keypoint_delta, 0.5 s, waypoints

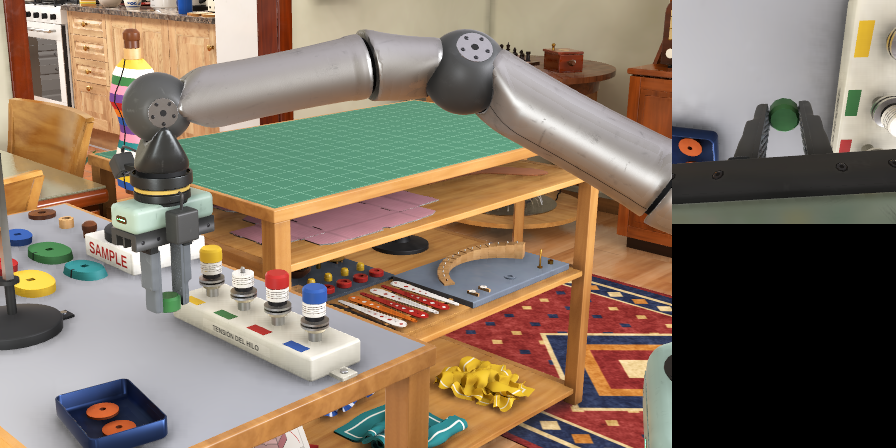R -198 394 1023, -1 100 0, 68 0 73, 27. Base. Camera 465, 0 29 96, 100 0 0

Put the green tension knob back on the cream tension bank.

R573462563529500514478500483 B500500500
